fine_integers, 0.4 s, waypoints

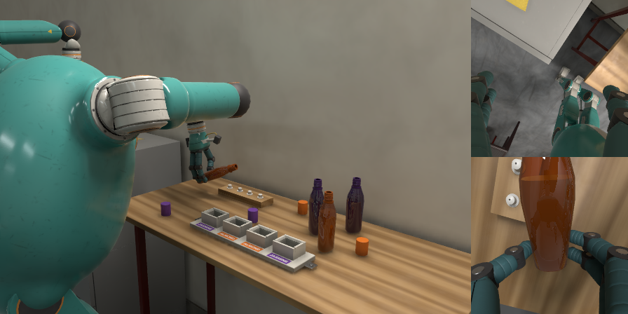R 502 57 71, 7 -18 -98, -95 -33 0, 38, tips 0 -27 145, 12 28 147, -12 28 146. L 258 430 296, -1 0 -100, 49 -87 -1, 126, tips 0 75 145, 12 -74 147, -12 -74 147. Base. Camera -402 -961 501, 69 67 -26, 70 -72 0
50245,5729,7104,24607,-17553,2437,3770,0,-2699,14501,1151,2808,14654,-1152,2754,14641,25822,42954,29650,-30336,-8019,132,12610,0,7514,14544,1151,-7403,14656,-1152,-7403,14656,0,0,0

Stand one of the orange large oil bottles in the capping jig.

48599,5593,8037,24380,-12453,8092,2318,0,-1133,13985,1152,1786,14358,-1152,1533,14291,25810,42942,29650,-30345,-8021,128,12610,0,7514,14544,1152,-7403,14656,-1151,-7403,14656,-8,-12,0
